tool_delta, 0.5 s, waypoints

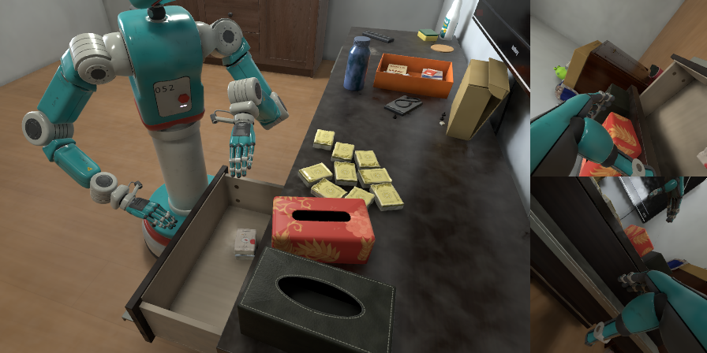R -257 602 520, 44 88 -15, 84 -47 -29, 63, tips 10 -8 81, 14 69 82, 3 70 83, -8 70 80, -19 69 68. L -57 414 508, 2 94 -34, 7 34 94, 63, tips 10 16 77, 14 -78 77, 2 -79 77, -8 -79 75, -18 -76 62. Camera 1022, 0 65 76, 100 0 0

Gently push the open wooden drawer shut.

R500531516 L500500500t500501500i500500499m500500500r500501500l500501500
